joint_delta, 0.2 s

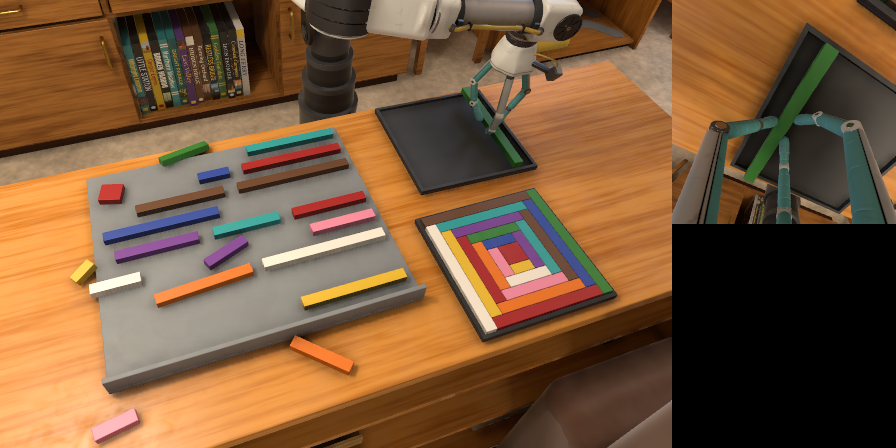R joints 103 -4 -100 83 -80 80 -3, 417 211 30, -5 0 -100, -2 -100 0, 28, tips 0 -16 200, 19 12 199, -19 11 199. Torso joints 253. Base. Camera 1135 -414 776, -58 24 -78, 33 94 4

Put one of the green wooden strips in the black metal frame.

R497501498494498499493485t500510497i499494499m501494499 B500500500
